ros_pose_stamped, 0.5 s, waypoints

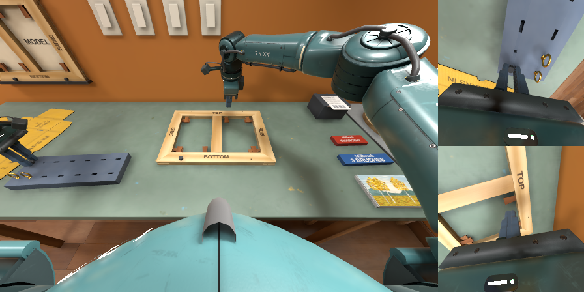R 629 -39 907, 24 0 -97, 97 0 24, 0. L 397 618 839, 0 1 -100, -100 -5 0, 12. Base. Head 0 47. Camera 109 0 1217, 68 0 -73, 0 -100 0
right_pose: {position: {x: 0.6289, y: -0.0387, z: 0.9065}, orientation: {x: 0.701, y: 0.703, z: 0.084, w: 0.087}}
right_gripper: {position: 0.0000}
left_pose: {position: {x: 0.3973, y: 0.6181, z: 0.8386}, orientation: {x: -0.726, y: 0.688, z: 0.005, w: 0.004}}
left_gripper: {position: 0.0123}
base: {forward: 0.0000, left: 0.0000, turn_left: 0.000}
head: {pan: 0.000, tilt: 0.822}

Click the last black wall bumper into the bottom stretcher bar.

right_pose: {position: {x: 0.6289, y: -0.1284, z: 0.9229}, orientation: {x: 0.702, y: 0.702, z: 0.084, w: 0.087}}
left_pose: {position: {x: 0.3990, y: 0.5624, z: 0.8909}, orientation: {x: -0.726, y: 0.688, z: 0.005, w: 0.004}}
left_gripper: {position: 0.0002}
base: {forward: 0.0001, left: 0.0001, turn_left: 0.000}
